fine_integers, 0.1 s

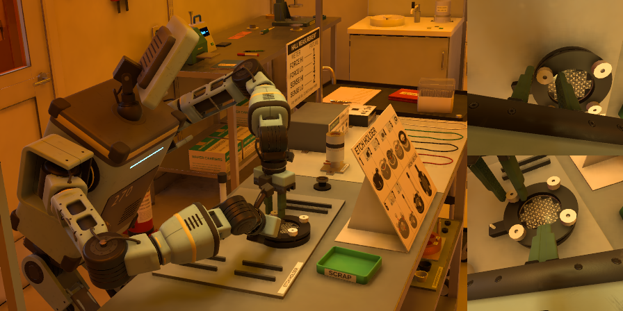R 572 -44 55, 10 82 -56, 99 -11 1, 0. L 531 58 58, 0 -1 -100, 93 -36 1, 35. Base. Camera 1175 -1488 832, -42 84 -34, 90 43 -5
57213,-4401,5518,-17357,-15569,-9354,0,53099,5758,5842,25798,17767,-31,3523,0,0,0

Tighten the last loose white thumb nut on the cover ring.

57183,-4392,4731,-17485,-15634,-9138,0,53172,5743,5812,25792,17770,-37,3523,9,2,1
